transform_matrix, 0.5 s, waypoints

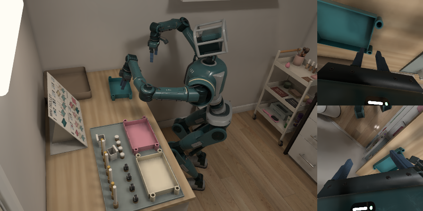R 408 -84 249, 0 0 -100, 0 100 0, 110. L 565 135 105, 27 13 -95, -47 88 -1, 34. Base. Camera 53 1461 1049, 15 -78 -61, -97 -23 7
right matrix: -1.000 0.000 0.000 0.408 0.000 1.000 0.000 -0.084 0.000 0.000 -1.000 0.249; gripper: 0.110
left matrix: -0.840 -0.471 0.270 0.565 -0.453 0.882 0.132 0.135 -0.300 -0.011 -0.954 0.105; gripper: 0.034
base: 0.000 0.000 0.000

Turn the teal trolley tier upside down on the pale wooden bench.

left matrix: -0.844 -0.463 0.270 0.570 -0.445 0.886 0.130 0.125 -0.299 -0.011 -0.954 0.092
